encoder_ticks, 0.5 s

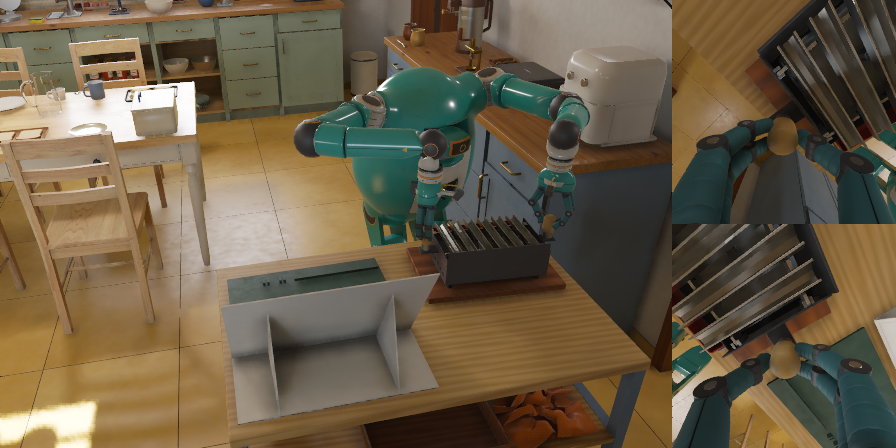R joints 88 81 -65 108 100 -92 96, 443 -297 153, 0 0 -100, 67 -74 0, 23, tips 0 -21 145, 12 19 146, -12 19 146. L joints 103 26 -67 59 -91 97 -97, 558 7 152, 0 0 -100, -88 -47 0, 23, tips 0 20 146, 12 -19 146, -12 -19 147. Torso joints 469. Base. Camera 1475 -1102 940, -76 40 -51, 48 88 -3
3047,2966,1312,3280,3183,1002,3145,23,0,-21,145,12,19,146,-12,19,146,3221,2342,1290,2723,1015,3157,945,23,0,20,146,12,-19,146,-12,-19,147,469,0,0,2048

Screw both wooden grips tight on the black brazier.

3069,2967,1280,3276,3190,1013,3783,8,0,-15,143,12,15,145,-12,13,145,3221,2344,1284,2720,1021,3153,296,8,0,13,143,12,-14,145,-12,-13,145,470,0,0,2048
